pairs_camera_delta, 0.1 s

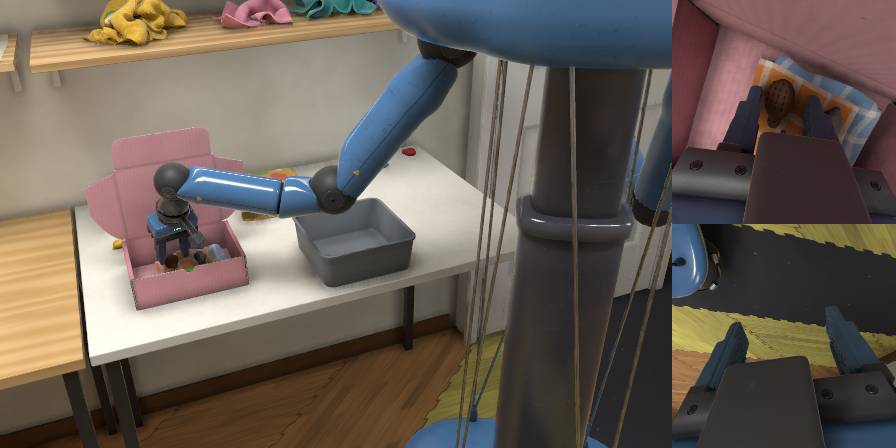R 694 -9 1730, 3 88 48, 18 -48 86, 81. L -363 65 1482, -18 67 72, 83 -29 48, 44. Base. Camera 1584, -3 -88 -48

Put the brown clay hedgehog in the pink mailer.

R: position x=+0 y=+0 z=+0 rotation rx=+0.1 ry=+0.0 rz=+0.0 | L: position x=+2 y=-11 z=-10 rotation rx=+0.3 ry=-0.5 rz=-0.2 grip=+4
